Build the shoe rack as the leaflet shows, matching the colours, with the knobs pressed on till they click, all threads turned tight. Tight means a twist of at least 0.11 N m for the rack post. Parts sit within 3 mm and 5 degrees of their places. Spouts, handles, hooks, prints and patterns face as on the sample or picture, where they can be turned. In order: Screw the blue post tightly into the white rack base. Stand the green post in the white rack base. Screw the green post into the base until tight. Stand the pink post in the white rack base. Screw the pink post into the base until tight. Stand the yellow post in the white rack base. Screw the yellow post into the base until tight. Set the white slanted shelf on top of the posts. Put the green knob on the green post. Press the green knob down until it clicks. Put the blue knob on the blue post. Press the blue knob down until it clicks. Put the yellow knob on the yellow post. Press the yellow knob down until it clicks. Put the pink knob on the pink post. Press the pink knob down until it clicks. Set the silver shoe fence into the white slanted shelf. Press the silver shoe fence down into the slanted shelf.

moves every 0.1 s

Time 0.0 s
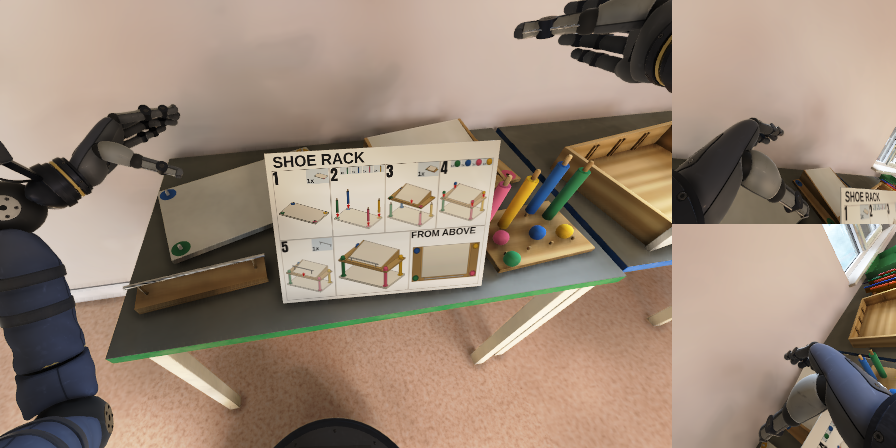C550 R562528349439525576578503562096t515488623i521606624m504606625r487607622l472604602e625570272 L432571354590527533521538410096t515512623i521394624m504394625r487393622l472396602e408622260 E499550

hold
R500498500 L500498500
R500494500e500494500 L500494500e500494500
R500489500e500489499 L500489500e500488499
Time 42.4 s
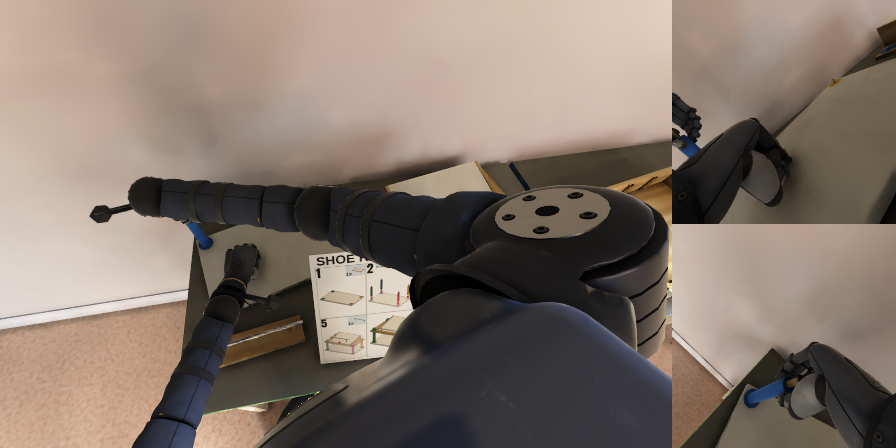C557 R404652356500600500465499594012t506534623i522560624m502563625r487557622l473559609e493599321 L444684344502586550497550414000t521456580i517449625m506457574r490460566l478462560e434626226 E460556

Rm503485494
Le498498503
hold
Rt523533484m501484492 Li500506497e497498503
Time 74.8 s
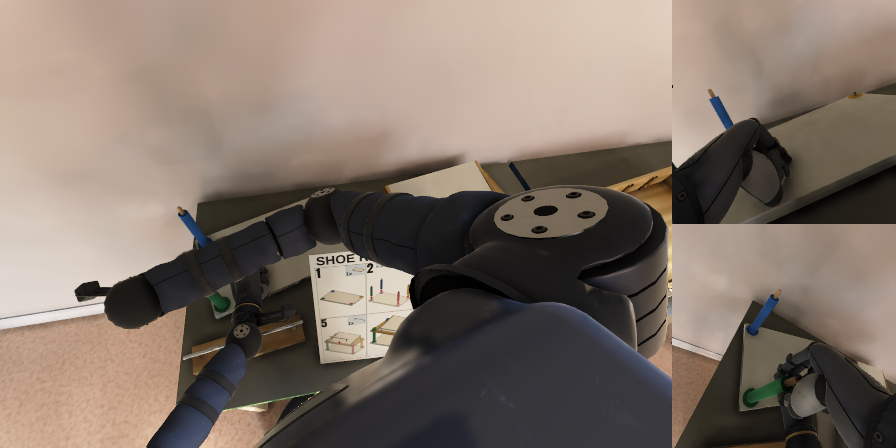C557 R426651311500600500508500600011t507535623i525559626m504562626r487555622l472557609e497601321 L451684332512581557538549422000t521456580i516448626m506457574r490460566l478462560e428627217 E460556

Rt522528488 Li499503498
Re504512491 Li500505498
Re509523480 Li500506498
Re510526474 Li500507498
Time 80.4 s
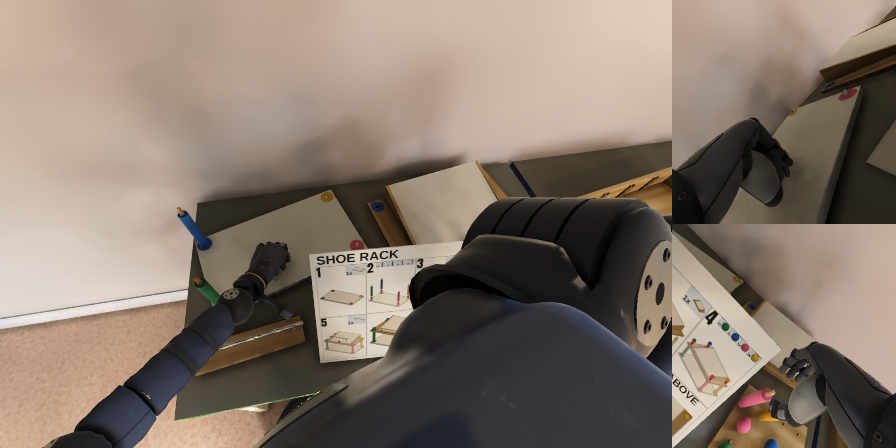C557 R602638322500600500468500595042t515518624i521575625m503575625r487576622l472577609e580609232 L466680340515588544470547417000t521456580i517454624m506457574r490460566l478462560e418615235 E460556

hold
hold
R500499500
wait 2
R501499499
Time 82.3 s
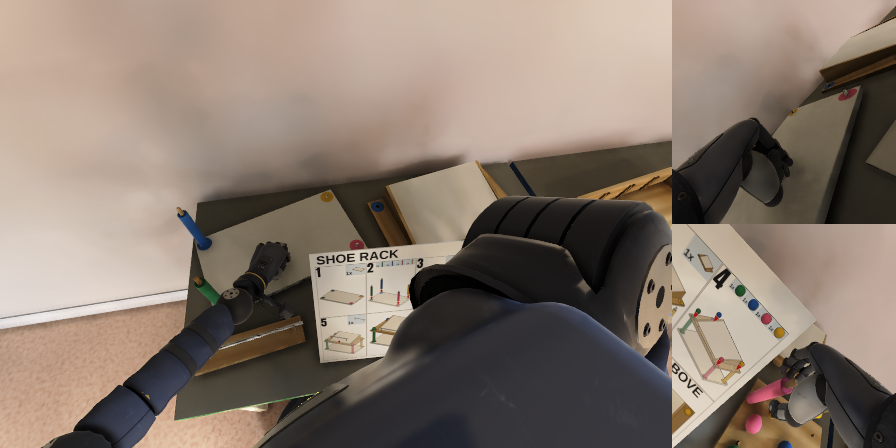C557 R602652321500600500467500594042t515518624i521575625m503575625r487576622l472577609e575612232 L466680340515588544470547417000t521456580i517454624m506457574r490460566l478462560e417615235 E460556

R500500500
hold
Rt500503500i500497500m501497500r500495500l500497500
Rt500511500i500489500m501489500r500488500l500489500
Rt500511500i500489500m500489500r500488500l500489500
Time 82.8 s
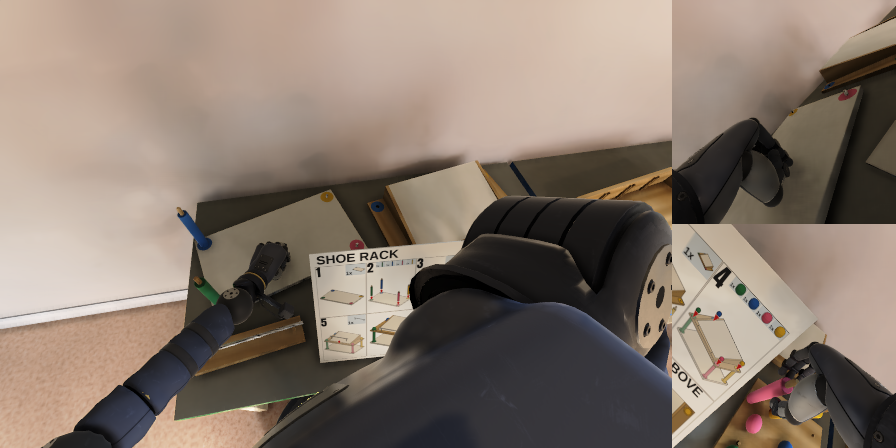C557 R602652321500600500467500594029t515525624i521569625m504569625r487568622l472570610e575612232 L466680340515588544470547417000t521456580i517454624m506457574r490460566l478462560e417615235 E460556

Rt500510500i500489500m500489500r500488500l500489500
Rt500509500i500496500m500496500r500494500
Rt500499500i500496500m500495500r500496500l500495500
Rt501502499i500498499m500499499r500498500l500497500
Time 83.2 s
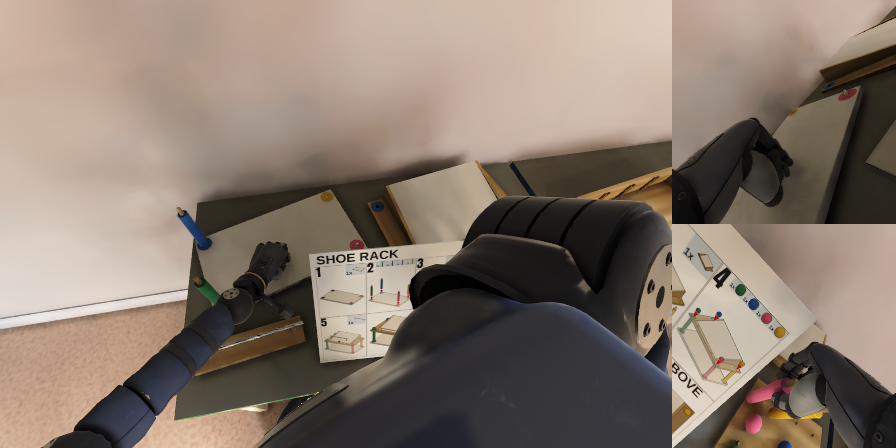C557 R602652322500600500467500594019t515529625i521562625m504562626r487559622l472562610e575612232 L466680340515588544470547417000t521456580i517454624m506457574r490460566l478462560e417615235 E460556

Rt501510496i499494498m500497498
Rt502520493i499492497m500497498
Rt502520493i499491497m500495498
R500498500t502518494i500489497m500494498r500499500l500499500
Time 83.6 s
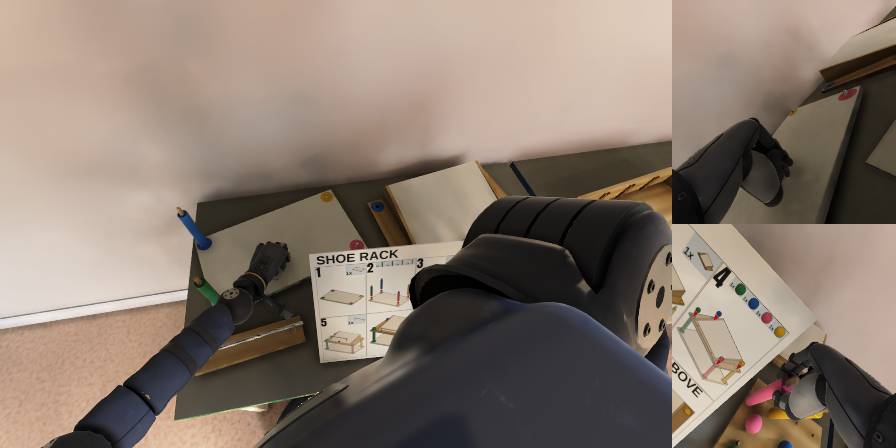C557 R602652321500600500467500594016t515532623i521563625m504563625r487558622l472560610e575612232 L466680340515588544470547417000t521456580i517454624m506457574r490460566l478462560e417615235 E460556

R500491500m501493498
R500483500t501517495
R500480499
R500481499
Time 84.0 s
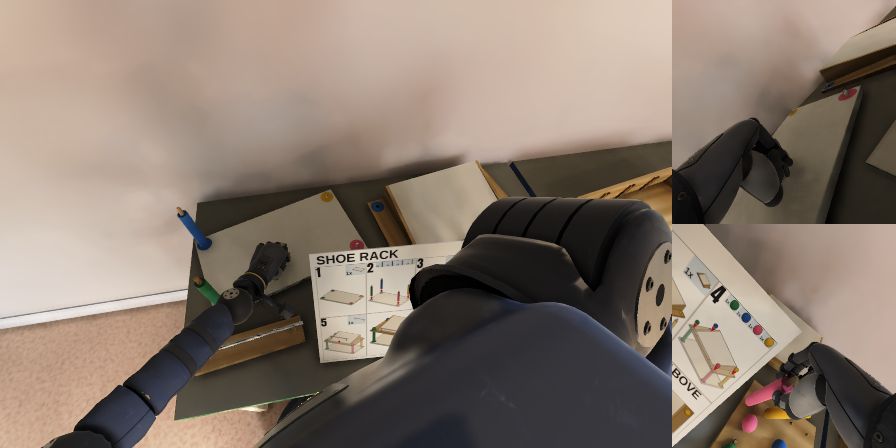C557 R602645321500600500467500594016t515532624i522562625m504563625r487557622l473560610e577611231 L466680340515588544470547417000t521456580i517454624m506457574r490460566l478462560e417615235 E460556

R500489500e502499502
hold
hold
R500500500
R499499501 L500500500
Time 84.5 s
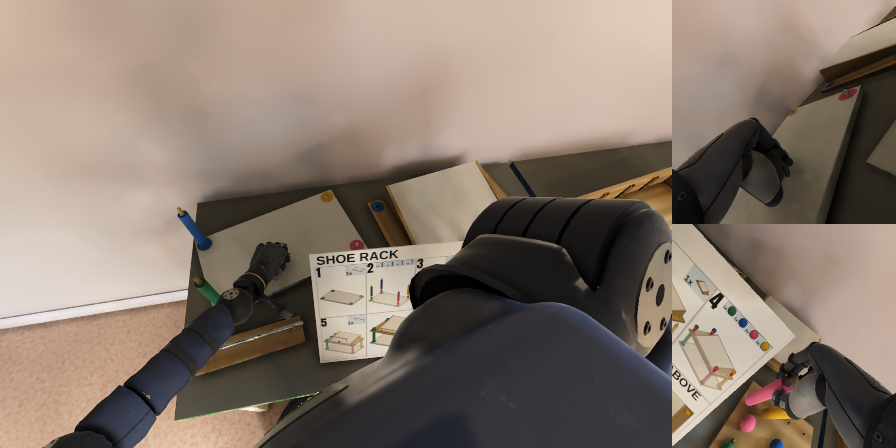C557 R602644321500600500467500594016t515532624i522562625m504563625r487557622l473560610e577611232 L466680340515588544470547417000t521456580i517454624m506457574r490460566l478462560e417615235 E460556

R496496509 L500505501
R492492519 L500510502
R488488531501499500500 L499512500
R485486539 L498512497
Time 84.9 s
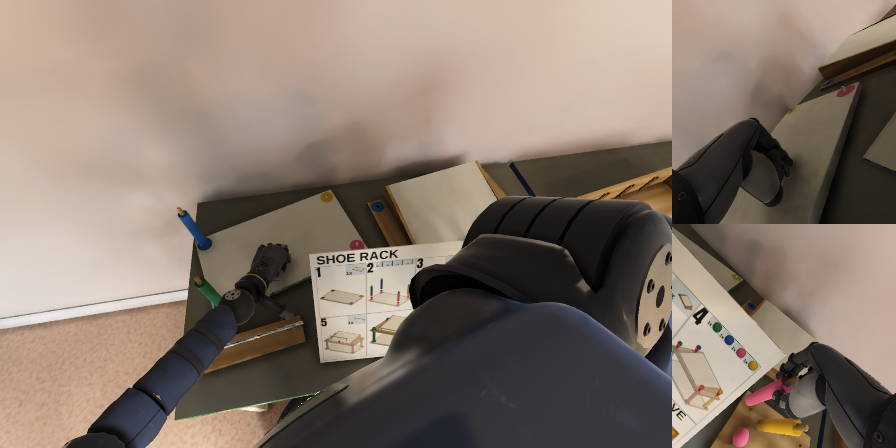C557 R600641328500600500467500594016t515532624i522562625m504563625r487557622l473560610e581612238 L466683341516588544470547417000t521456580i517454624m506457574r490460566l478462560e422618234 E460556

R483484543 L498511494
R481483545 L497515492i500499501
R480483546501499501500e512504544 L497515495i500501500
R479484545e509504543 Li501504499
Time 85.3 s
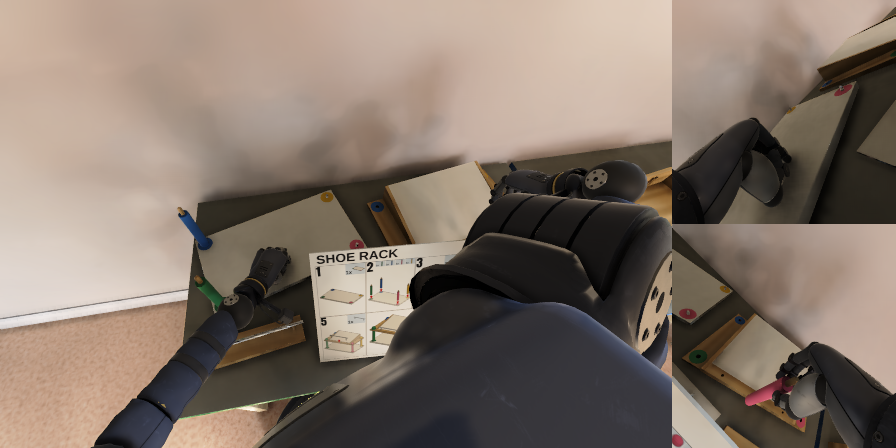C556 R591633350499600501465499594016t515532624i522562625m504563625r487557622l473560610e587614256 L465684340517587546470549418000t521456580i516446626m506457574r490460566l478462560e423620232 E460556

R471488539e504503537 L498514499i501503499
R461492530500499500500 Li501505498
R453498516501499500500 Li501507498
R450503504 Li501508497
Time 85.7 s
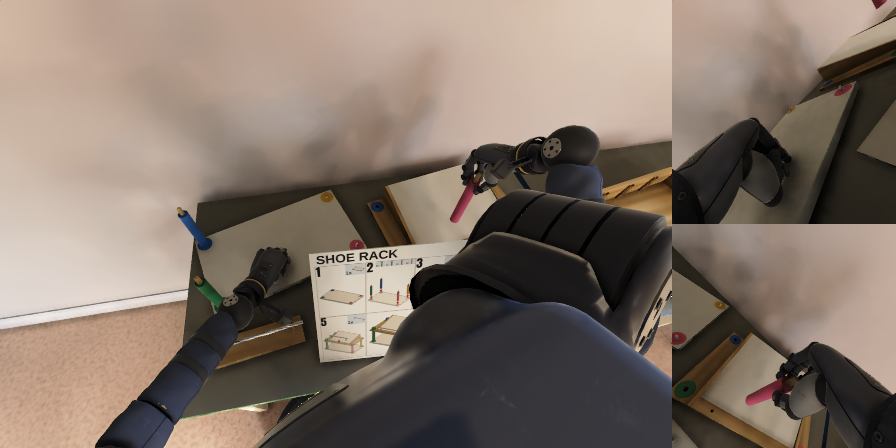C557 R575630362499600502464498593016t515532624i522562625m504563625r487557622l473560610e587616268 L465684339517587546471549418000t521456580i516448626m506457574r490460566l478462560e424620231 E460556

R449505497 Li501509497
R449506495501499500500 Li501509497
R449508494 Li502509497
R449509493
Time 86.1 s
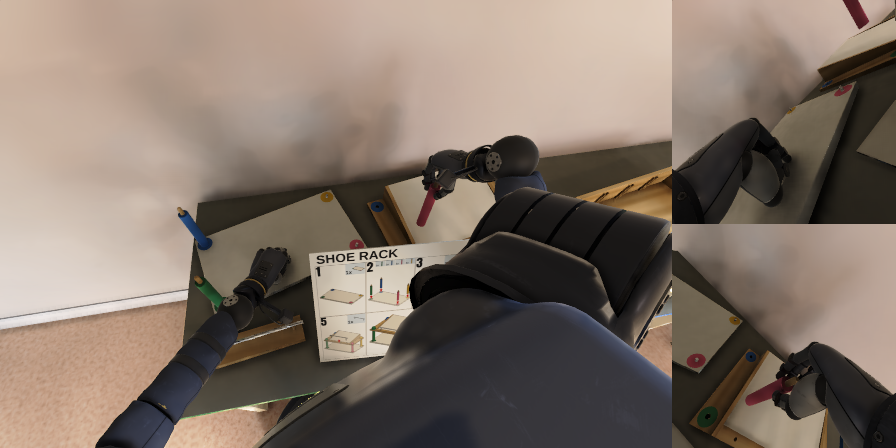C557 R553632359499600503464497593016t515532624i522562625m504563625r487557622l473560610e580620268 L465684340517587546471549418000t521456580i516447626m506457574r490460566l478462560e424620232 E460556

R449508493e477513501 Li502509497
R449508494500499501500e474513502 Li502511496
R450508494 Li502512496
R451510494 Li502513496
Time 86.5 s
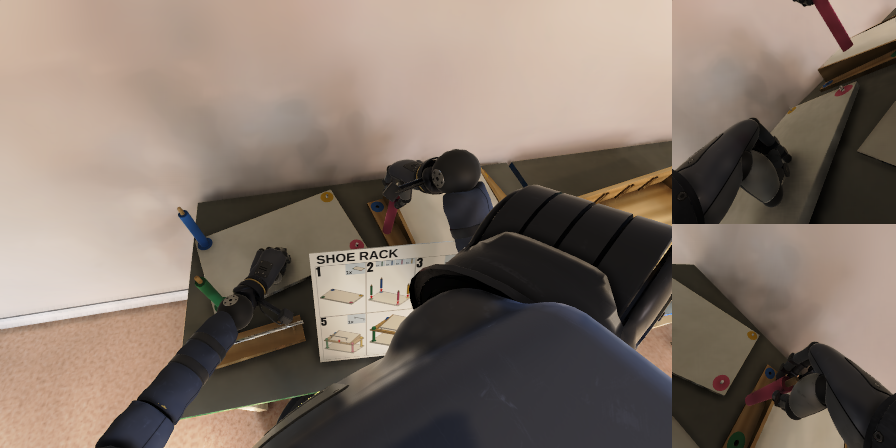C557 R531636356499600504463496593016t515532624i522562625m504563625r487557622l473560610e569626268 L465684340517587547471549418000t521456580i517447626m506457574r490460566l478462560e424620231 E460556

R454515494e490504503
R461519495500499500500e497502501 Li502515495
R477521497e501500498 Li502516494
R491519500e503499494
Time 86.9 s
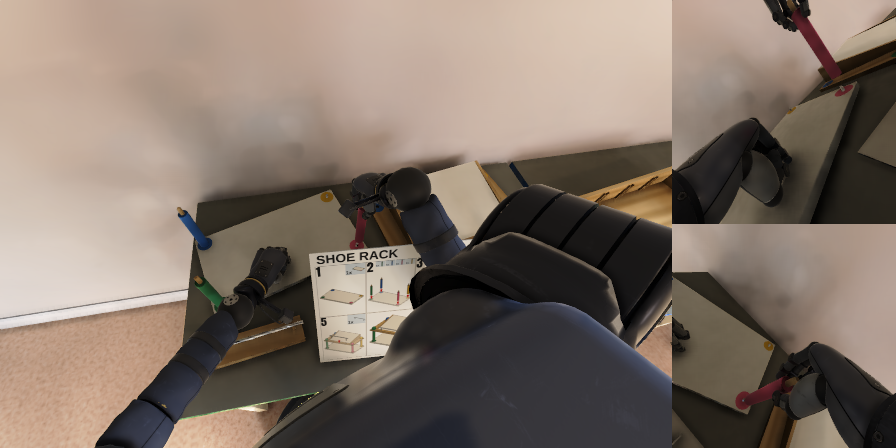C557 R514643353499600504462496593016t515532624i522562625m504563626r487557622l473560610e566627269 L465684340517587546471549418000t521456580i517449625m506457574r490460566l478462560e424620232 E460556

R498512501t502516495i498488496m500492497e503499495
Li503515494
hold
R500501502 Li503516494
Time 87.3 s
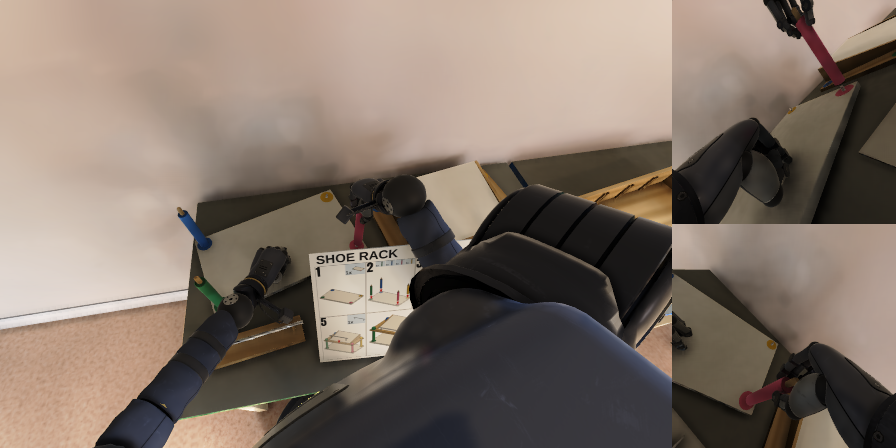C557 R514646353499600504462496593016t515532624i521562625m504562625r487557622l473560610e566627268 L465684340516587546471549418000t521456580i517449625m506457574r490460566l478462560e424620232 E460556

Li502517493
R500502503 Li502518493
R499503503499500501500 Li503516494
R498504502
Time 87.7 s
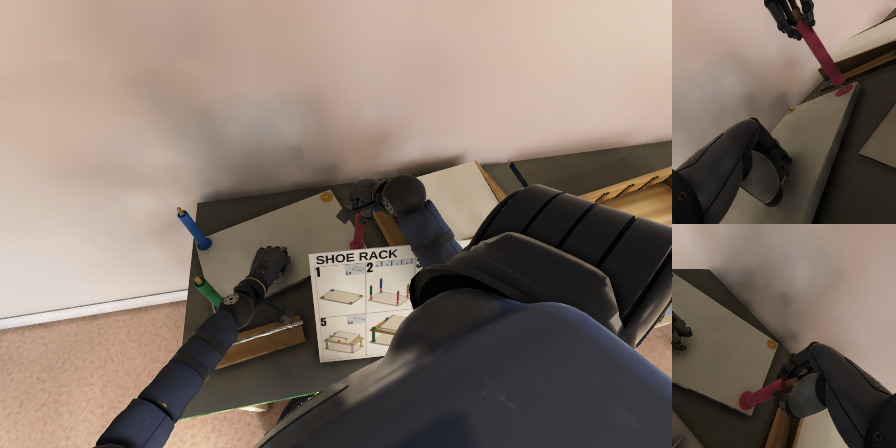C557 R514647353498600503462496593016t515532624i520562625m504562625r487557622l473560610e566627268 L465684340517587546471549418000t521456580i517451625m506457574r490460566l478462560e424620232 E460556

R499505502
R499507501 Li503516493
R500507501 Li503517493
hold
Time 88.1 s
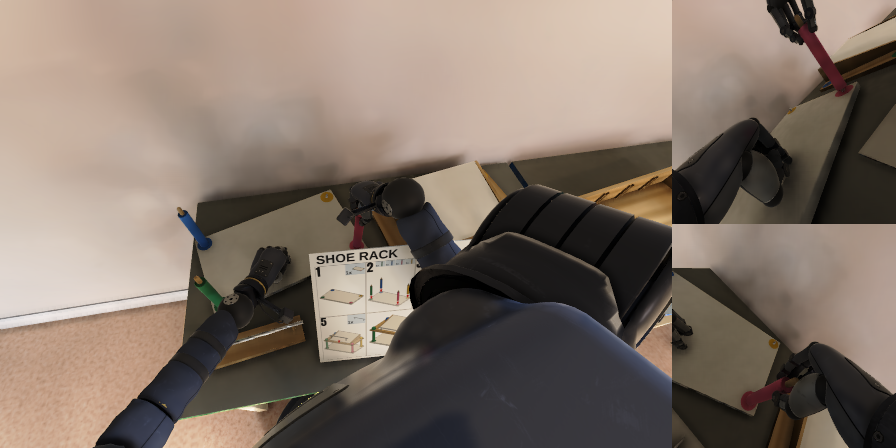C557 R514649353498600503462496593016t515532624i520562625m504562625r487557622l473560610e566627267 L465684340517587546471549418000t521456580i517450625m506457574r490460566l478462560e424620232 E460556

Li504518492
Li503517493
Li504518492
Rt501517494i500489496
hold
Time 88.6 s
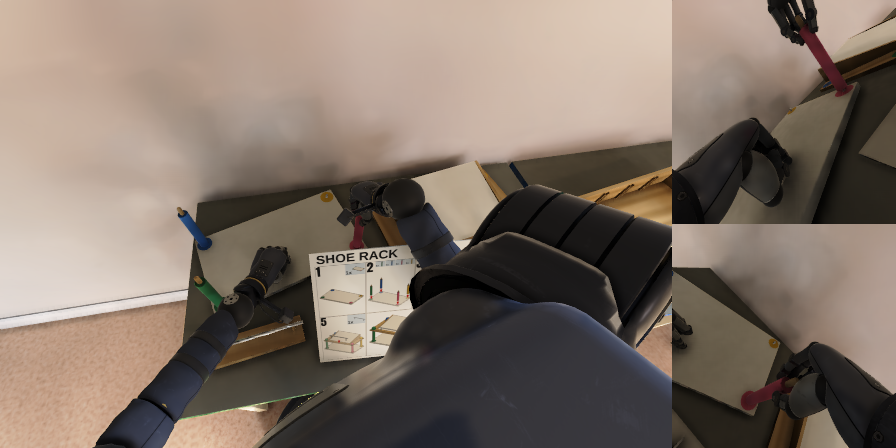C557 R514649353498600503462496593016t515532624i521562625m504562625r487557622l473560610e566627267 L465684340517587546471549418000t521456580i517450625m506457574r490460566l478462560e424620232 E460556

R499501502 Li504519491
R498502503
Li504520491
hold
Li504520490
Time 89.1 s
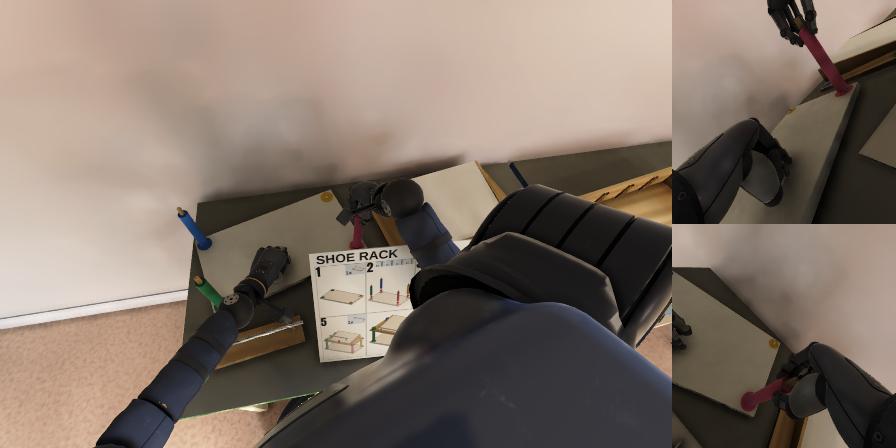C557 R513649354498600503462496593016t515532624i521562625m504562625r487557622l473560610e566627267 L465684340517587546471549418000t521456580i517451625m506457574r490460566l478462560e424620232 E460556

Li504520491
R500502501 Li504520490
R500504501
R499505501500504500500e499500498 Li504521490
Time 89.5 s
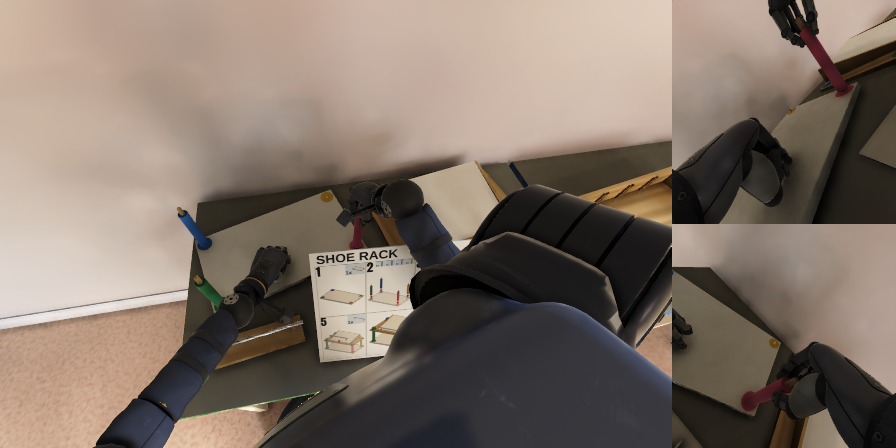C557 R513650354498600503463496593016t515531624i521561625m504562625r487557622l473560610e566627267 L465684340517587547471549418000t521456580i517450625m506457574r490460566l478462560e424620232 E460556

R499504502500511500500e496501499
R499503502499516500500e496502501 Li505522489
R500503502499518499500e498501504
R500504502500519499500e500500507
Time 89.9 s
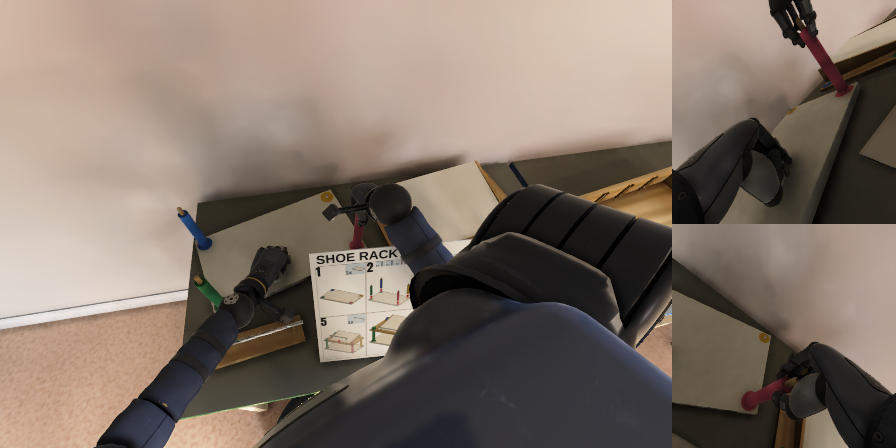C557 R513650354499600503486496599015t515531624i521561625m504562625r487557622l473560610e565627267 L465684340517587547471550418000t521456580i517451625m506457574r490460566l478462560e424620232 E460556

R500503502500519500500e500500509 Li505522489
R500503502500515500500e500501509 Li505522489
Li505523489
R500503502499502500500
